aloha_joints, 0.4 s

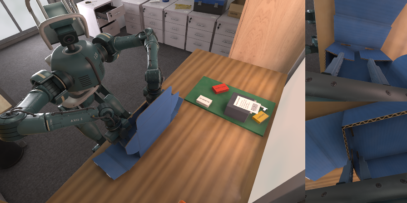R joints 120 46 -122 110 85 -65 70, 508 -214 874, 38 -3 -92, 11 99 1, 15. L joints 111 10 -107 72 113 -83 -42, 518 22 904, 2 -1 -100, 99 -17 2, 60. Torso joints 257. Base. Camera 840 -462 1587, -39 55 -74, 85 52 -6
[1.930, 0.181, -1.876, 1.265, 1.974, -1.450, -0.731, 0.54, 2.099, 0.798, -2.126, 1.922, 1.487, -1.139, 1.222, 0.14, 0.257, 0.000, 0.000, 0.000]

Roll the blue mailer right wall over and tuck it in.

[1.915, 0.177, -1.882, 1.259, 1.969, -1.438, -0.733, 0.54, 2.225, 0.862, -2.078, 1.920, 1.665, -1.283, 1.096, 0.18, 0.257, 0.000, 0.000, 0.000]
